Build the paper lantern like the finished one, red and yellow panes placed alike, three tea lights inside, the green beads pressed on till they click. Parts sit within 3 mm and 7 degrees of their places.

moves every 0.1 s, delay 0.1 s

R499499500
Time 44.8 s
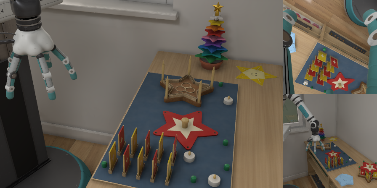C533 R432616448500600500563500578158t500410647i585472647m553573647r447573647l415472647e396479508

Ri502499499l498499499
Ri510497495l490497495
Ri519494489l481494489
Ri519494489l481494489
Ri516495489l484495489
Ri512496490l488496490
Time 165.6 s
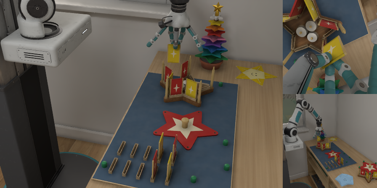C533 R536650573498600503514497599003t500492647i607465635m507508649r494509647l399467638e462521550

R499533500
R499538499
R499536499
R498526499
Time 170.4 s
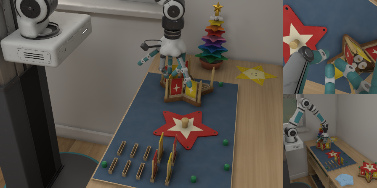C533 R526655520499600502572499570016t500484647i613464629m510513647r491513647l387464629e458517529

R488499448499518500500
R489499447499518501500
R489500447499519501500
R489500448499519500500
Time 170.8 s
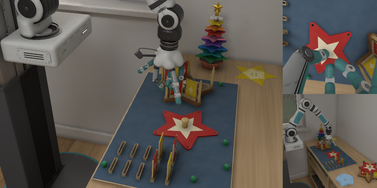C533 R521655498498600502588500547016t500484647i613464629m510513647r491513647l387464629e457518520

R489500448499518500500
R489501448499518500500
R489503448498519500500
R488504448498519500500
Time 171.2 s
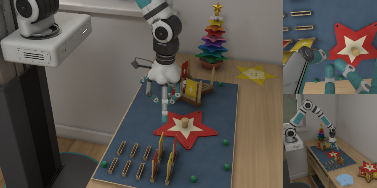C533 R517656475499600502598501521016t500484647i613464629m510513647r491513647l387464629e456520510

R489505448499519500500
R489507449499519500500
R489511450499518500500
R490516451499518500500
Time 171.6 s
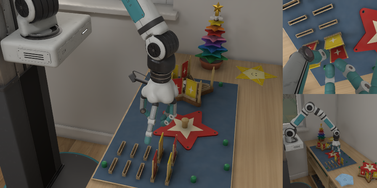C533 R512660453499600501600501493016t500484647i613464629m510513647r491513647l387464629e457526499

R491520460499517500500
R494523475499514500500
R496518488499509500500
R499508496
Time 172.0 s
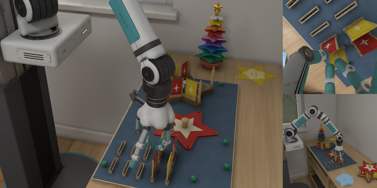C533 R510669441499600501596501473016t500484647i613464629m510513647r491513647l387464629e459533490

hold
R499499502
hold
R500500502
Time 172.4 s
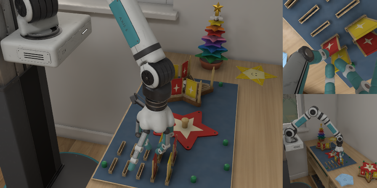C533 R510669441499600500596501472016t500484647i613464629m510513647r491513647l387464629e459533490

R502502504500499500500
R503504504
R501505502500499499500
R499507501
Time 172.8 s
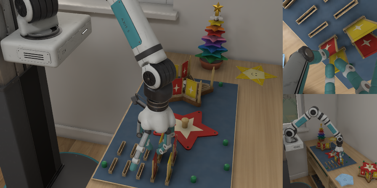C533 R511671442499600500596501474016t500484647i613464629m510513647r491513647l387464629e460534490

R499511500
R499512500
R499510500
R499506500
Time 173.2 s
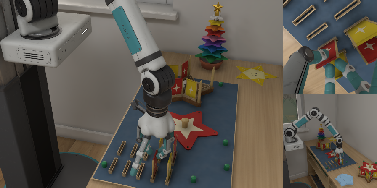C533 R511676442500600501596500474016t500484647i613464629m510513647r491513647l387464629e462537488

R500503501
hold
hold
R499499500t500503500m498498500r501498500
Rt500506500m497496500r503496500
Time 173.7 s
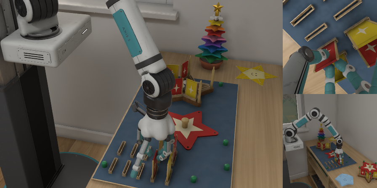C533 R511677442500600500596500474015t500485647i613464629m510513647r491513647l387464629e462538488

hold
Rt500506500m496495500r503495500
Rt500506499m496495499r504495499
Rt500506500m496495500r504494501
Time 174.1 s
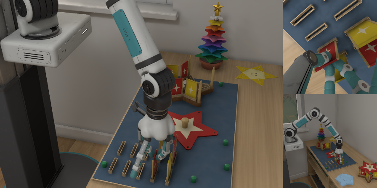C533 R511677442500600500596500474005t500491648i613464629m507509648r493509648l387464629e462538488

Rt500503498r502498498
Rt500505496i496501503m497496496r503496496l504501503
Ri495501505m497496496l506502505
Rt500505497i494502505
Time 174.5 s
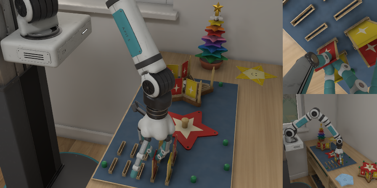C533 R511677442500600500596500474003t500492647i610464631m506508648r493508647l390465631e462538488

Ri494502505r503497498l504501503
Rt500504498l504501503
Ri495501504l504501503
hold
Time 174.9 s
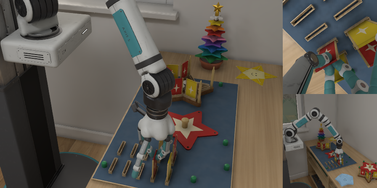C533 R511677442500600500596500474004t500492647i605466636m507508648r493509647l395466635e462538488

Ri497501502l503501502
R499499501
R499499502
hold
hold
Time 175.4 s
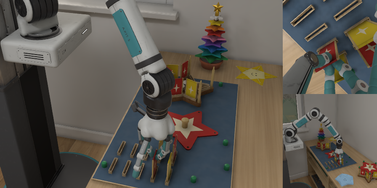C533 R511677442500600500596500474004t500492647i601467638m507508648r493508648l398467637e462538488

hold
R499486500l501500501
R500471501
R501456504500499500500
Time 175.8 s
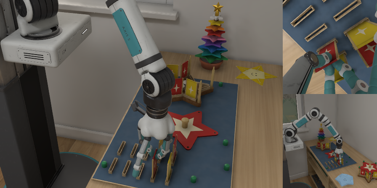C533 R511673442500600500596500474004t500492647i602467638m507508648r493508648l398467637e460534490

R503449509500498501500
R507447516500498500500
R511451524500498500500
R514457532500498500500
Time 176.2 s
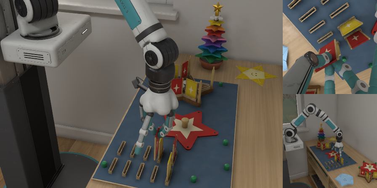C533 R513652447500600500597500476004t500492647i602467638m507508648r493508648l399467638e454523500

R517463538501498500500
R519470543501498500500
R521476546500497500500
R522482548500497500500
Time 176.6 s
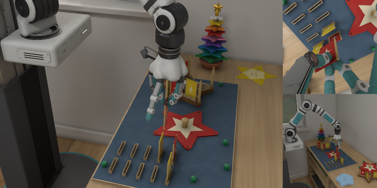C533 R521638464500600500598500479004t500492647i602467638m507508648r493508648l399467638e451517511

R522487550501498500500
R522492550501498500500
R523495550501498500500m497497498r502496498
R523497550501498500500
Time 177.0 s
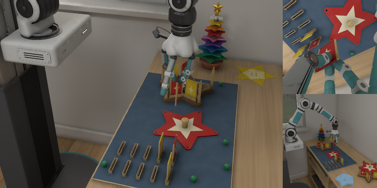C533 R531633485499600500598501483004t500492647i602467638m507508648r493508648l399467638e453515520

R523498551501498500500
R523500551500498500500
R522501550500498499500
R522502550501498499500
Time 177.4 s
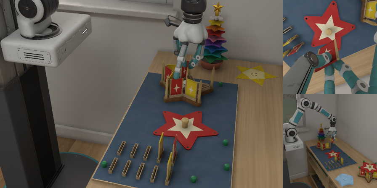C533 R542633508499600499599501486004t500492647i602467638m506509648r493508648l399467638e458517527

R522504550501498500500
R523507550501497500500
R522510549
R521515547501498499500
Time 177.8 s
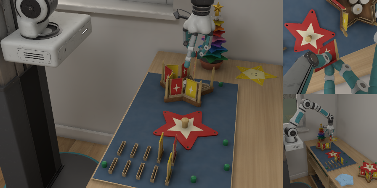C533 R552635529499600500599501489004t500492647i602467638m506509648r493508648l399467638e466522535

R519520543501498499500
R514524531500498499500
R507524517
R501515506501499500500
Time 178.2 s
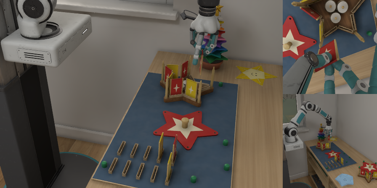C533 R559645546499600499600501492004t500492647i602467638m506509648r493508648l399467638e474529540

hold
R499499499
hold
R499500499
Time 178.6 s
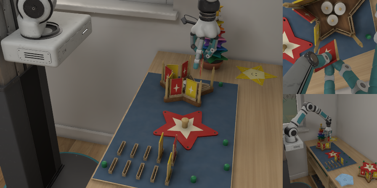C533 R560648547499600500600501492004t500492647i602467638m506509648r493508648l399467638e474530540

R498506498500499499500
R497513497500497499500
R497524498
R498533499
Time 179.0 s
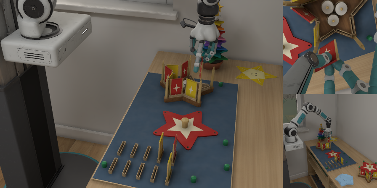C533 R559654546500600500600500495004t500492647i602467638m506509648r493508648l399467638e476532540

R498538499
R499536499
R498527500
R498516500500501499500
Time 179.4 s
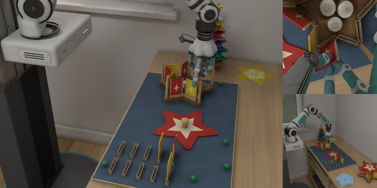C533 R559669546499600500600501495004t500492647i602467638m506509648r493508648l399467638e482539541

R499509500500504499500
R499506499500506500500
R500504499
R500503499
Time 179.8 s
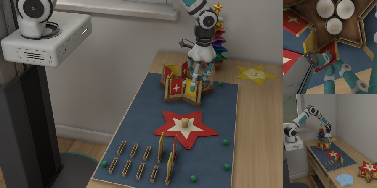C533 R559673546500600500599500489004t500492647i602467638m506509648r493508648l399467638e484541541

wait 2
Rt500503499m499497499
Rt500501499m500499499r501499499
Rt500499500m500501500r500501500
Rm500501500r499501500
Rt500499500m500501500r499501500
